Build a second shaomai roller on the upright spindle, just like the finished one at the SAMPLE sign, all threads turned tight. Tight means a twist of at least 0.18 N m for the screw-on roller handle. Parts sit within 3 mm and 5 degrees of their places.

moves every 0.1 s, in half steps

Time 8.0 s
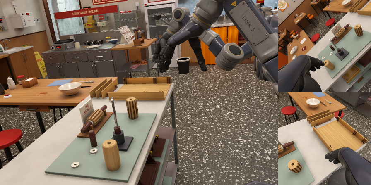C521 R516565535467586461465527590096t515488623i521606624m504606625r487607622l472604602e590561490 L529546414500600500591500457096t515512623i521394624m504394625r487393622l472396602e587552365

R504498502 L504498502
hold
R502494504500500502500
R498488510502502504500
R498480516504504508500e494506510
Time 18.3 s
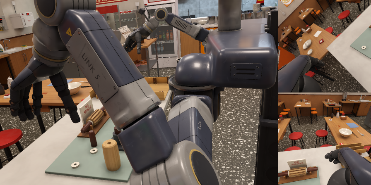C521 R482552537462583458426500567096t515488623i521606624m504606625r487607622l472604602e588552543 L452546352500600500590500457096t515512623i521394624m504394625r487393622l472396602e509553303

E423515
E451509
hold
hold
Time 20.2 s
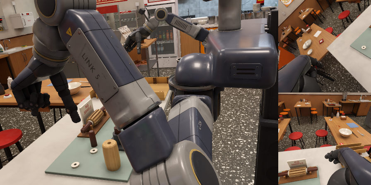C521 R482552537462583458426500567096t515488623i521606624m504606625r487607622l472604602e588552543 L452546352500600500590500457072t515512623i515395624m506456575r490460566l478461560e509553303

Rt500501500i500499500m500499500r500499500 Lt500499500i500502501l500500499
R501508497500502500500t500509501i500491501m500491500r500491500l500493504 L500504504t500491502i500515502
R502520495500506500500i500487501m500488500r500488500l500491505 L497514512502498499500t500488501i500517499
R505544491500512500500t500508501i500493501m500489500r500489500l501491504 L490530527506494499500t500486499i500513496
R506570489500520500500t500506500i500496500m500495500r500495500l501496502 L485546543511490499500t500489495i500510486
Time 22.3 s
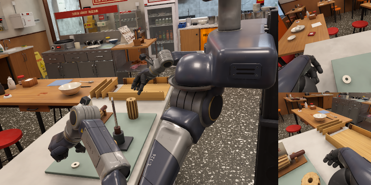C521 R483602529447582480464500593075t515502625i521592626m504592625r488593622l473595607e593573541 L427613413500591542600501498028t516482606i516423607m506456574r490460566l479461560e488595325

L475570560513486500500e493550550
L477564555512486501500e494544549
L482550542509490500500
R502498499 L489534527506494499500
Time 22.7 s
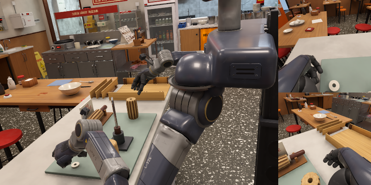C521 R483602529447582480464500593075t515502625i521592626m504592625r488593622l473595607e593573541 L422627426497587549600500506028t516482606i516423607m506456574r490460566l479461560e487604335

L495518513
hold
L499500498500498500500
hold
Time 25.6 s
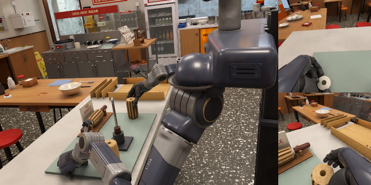C521 R475617525447582480464500593075t515502625i521592626m504592625r488593622l473595607e584583540 L420641432496586551600500508020t517478606i517431607m506456574r490460566l479461560e488609341

Lt499501500i500505500
Lt499503500i500505500
Li500505500
Li501505500
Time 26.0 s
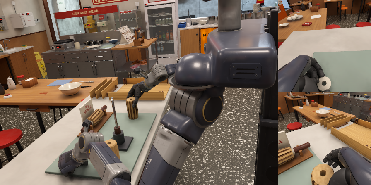C521 R474617525447582480464500593075t515502625i521592626m504592625r488593622l473595607e584583540 L419641432496586550600500508019t517480606i518436608m506456574r490460566l479461560e488609341

Li500505501
Lt499500500i500500499
Lt499496500i500501499m500500498r500500498l500500498
Lm500500497r500500497l501500497
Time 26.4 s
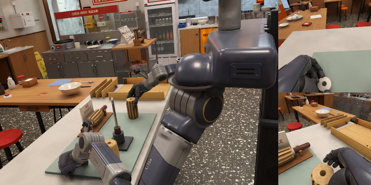C521 R475617525447582480464500593075t515502625i521592626m504592625r488593622l473595607e584583540 L420641432496586550600500508017t517479606i518437607m506456573r490460565l479461559e488609341

Lt500496500i501504499m500500497r500500497
Li501505498m500500497r500500497l501500497
Lm500500497r500500497
Lt499498499m500500497r500500497l500500498
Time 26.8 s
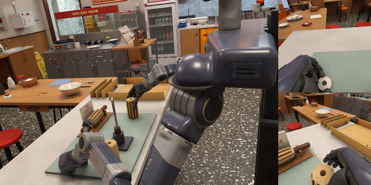C521 R475617525447582480464500593075t515502625i521592626m504592625r488593622l473595607e584583540 L420641432496586551600500508016t518478607i518437608m506456569r490460561l479461555e488609341

L500498500m500500497r500500497l500499498
L500490500
L501482497i501505499m500500497r500499498
L502476499t499499499i501504499m500499499r500498499l500499500
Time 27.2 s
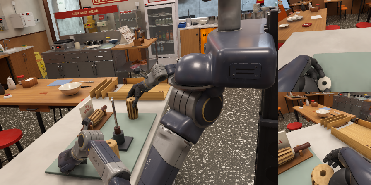C521 R474617525447582480464500593075t515502625i521592626m504592625r488593622l473595607e584583540 L420639432496586550600500508016t518478607i518437608m506456566r490460559l479460553e487609341

L504464500i500504499m500500501r500498500
L508448503500502500500i500504498r499499501l500500501e479478497
L520434510500506500500e473472495
L540428523500512500500e471470500
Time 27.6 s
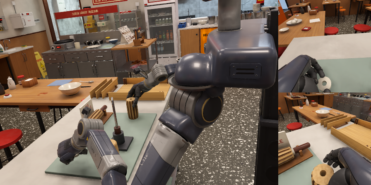C521 R474617525447582480464500593075t515502625i521592626m504592625r488593622l473595607e584583540 L423627434497586551600500505016t517478607i518437608m506456567r490458559l478460554e484605340

L552426531500516500500e469470504
L558426535500518500500e467468509
L559426536500518500500e465468514
L559426536502518499500e463464520
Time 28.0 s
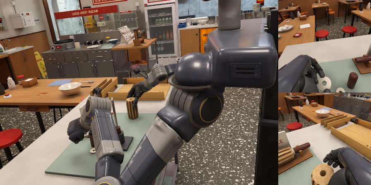C521 R474617525447582480464500593075t515502625i521592626m504592625r488593622l473595607e584583540 L435610442504586550600500492016t517478607i518437608m506456567r490458560l478460554e476598342

L559426536502520499500e460462523
L558426535500520500500t500498499i501505498e459458530
L558426535500518500500m500500499r500500499l501500499e460454537
L559426536500518500500t499497499m500499498e461452540
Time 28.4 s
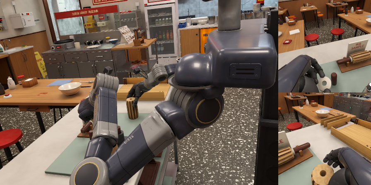C521 R474617525447582480464500593075t515502625i521592626m504592625r488593622l473595607e584583540 L448594450511586550598500478016t517478607i518437608m506456567r490459559l479460554e468589348

L558432535500518500500r500499498l500499498e464454541
L552438531500516500500e470458540
L540450523502512499500e479466530
L526466514502508499500e488478521
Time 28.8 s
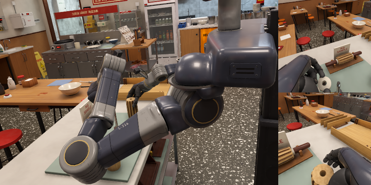C521 R475617525447582480464500593075t515502625i521592626m504592625r488593622l473595607e584583540 L458582456516586548595500468016t517477607i518437608m506455565r490458558l478459552e461579356

L513482505499506498500t500499499
Lt500500499i501504498m500500501r500500501l501501501
L502500499m500501502r500501502
Lt499499499l501501502
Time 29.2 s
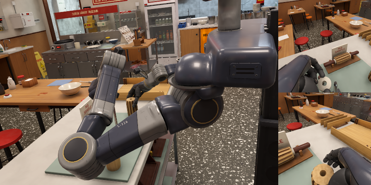C521 R474617525447582480464500593075t515502625i521592626m504592625r488593622l473595607e584583540 L459581457517586547594499466017t517478607i518437608m506456567r490458559l479460553e460578358

hold
hold
L501498497
hold
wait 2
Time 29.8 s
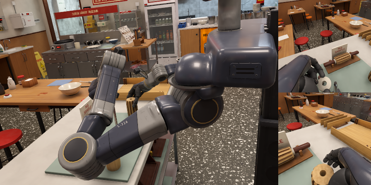C521 R474617525447582480464500593075t515502625i521592626m504592625r488593622l473595607e584583540 L459581457517586547594499466016t517478607i518437608m506456567r490459560l479460554e460578358

L506502508
L511506519501500497500
L513508527500500496500
L511512528
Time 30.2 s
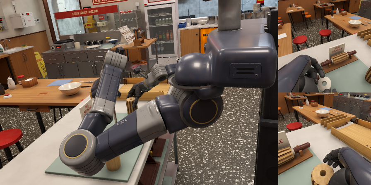C521 R474617525447582480464500593075t515502625i521592626m504592625r488593622l473595607e584583540 L461582462519586548594498466016t517478607i518437608m506456567r490459560l479460554e459578362

L509514518
L505516506
L502516499
L501518497
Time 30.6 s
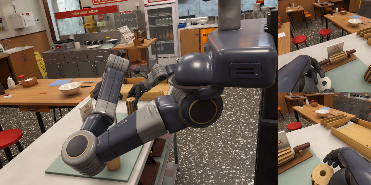C521 R475617525447582480464500593075t515502625i521592626m504592625r488593622l473595607e584583540 L462586464519586548594498466016t517478607i518437608m506456567r490459560l479460554e460580364

L501522497e505510491
L501528497
L501544497
L501560497
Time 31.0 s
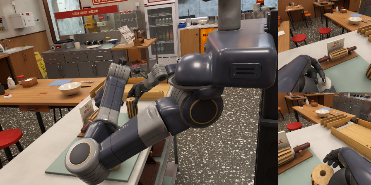C521 R475617525447582480464500593075t515502625i521592626m504592625r488593622l473595607e584583540 L462595464519586548594498466016t517478607i518437608m506456567r490459560l479460554e461584361

L502566499e521540484
L502568499e523538483
L501570497e525540482
L502568499e525538484
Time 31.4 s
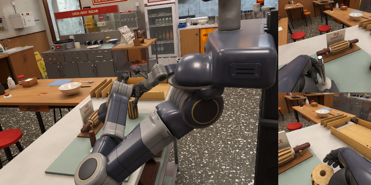C521 R475617525447582480464500593075t515502625i521592626m504592625r488593622l473595607e584583540 L462610464519586548594497466016t517478607i518437608m506456567r490459560l479460554e467593357

L502554499
L501540497
L501528497t501499499i500503499m500500501r500500501
L501518497
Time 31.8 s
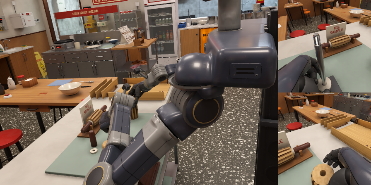C521 R475617525447582480464500593075t515502625i521592626m504592625r488593622l473595607e584583540 L462619464519586548594498466016t517478607i518437608m506456568r490459560l479460554e471599355

L502508499
hold
L501500497499498498500
L501500497
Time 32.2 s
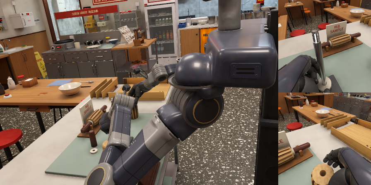C521 R475617525447582480464500593075t515502625i521592626m504592625r488593622l473595607e584583540 L462619464519586548594497467017t518478606i518437608m506456568r490459560l479460555e471600355

L502500499500500500500
Rt500504500i500497500m500496500r500496500l500497501
Ri500496500m500495500r500495500l500496502 Lt500499500i500501500
Rt500504500m500495500r500495500 Lt500501500i500499500
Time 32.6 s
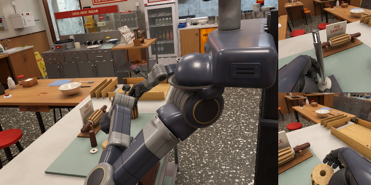C521 R475617525447582480464500593069t515505625i521589626m504588625r488589622l473592608e584583540 L462619464519586548594497467017t518478607i518437608m506456568r490459560l479460555e471600355

Rt500504500i500496500m500495500r500495500l500493501 Lt500503500i500498500
Rt500504500i500496500m500495500r500495500l500495500 Lt499504500i499496500
Rt500504500i500496500m500495500r500495500l500498500 Lt498504501i500496500
Rt500504500i500496500m500495500r500495500l499502499 Lt498505502i498489499m500500503r500500502l500500502
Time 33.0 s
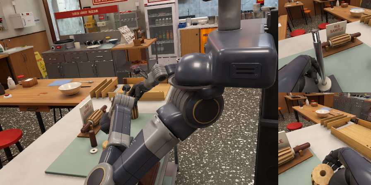C521 R474617525447582480464500593059t515509625i521584626m504582625r488583622l474582611e584583540 L462619464519586547594497467024t517483607i517432608m506456568r490459560l479460555e471600355

Rt500504500i500496500m500495500r500495500l499503498 Lt499502500m500500504r500502503l500501503
Rt500499500i500495500m500495500r500495500l499504498 Lt500499499i499493500m500500505r500502503
Ri500495500m500495500r500495500l499504498 Li500498500r500501503l501501502
Ri500495500m500500499r500495500l499508498 Lm500500502l500500502
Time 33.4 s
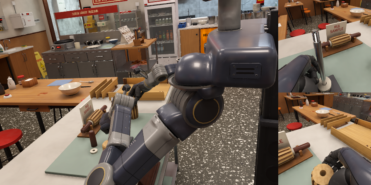C521 R474617525447582480464500593054t515508625i521578626m504577626r488577622l473583611e584583540 L462619464519586548594497467028t516483607i516424608m506456573r490460564l479461558e471600355

Ri500495500m500501500r500495500 Ll500500502
Ri500494500r500495500 Lr500500501
Rt500506500i500497499m500499500r500497500
Rt501518498i500492498m500495499
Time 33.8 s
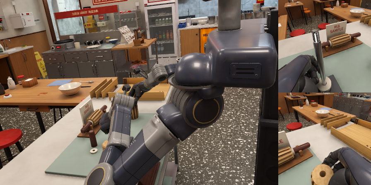C521 R474617525447582480464500593053t515509625i521575625m504578625r488572622l472590609e584583540 L462619464519586548594497467028t517483607i516424608m506456574r490460566l478461560e471600355

Rt502530495i500487497m500492498l500499500
R501496497t502531494i499484496m500492498 L500498496
R502488499t502531494i499481496m500489498r500495499 L497496488
R501474497i499480496l500498501 L494490478
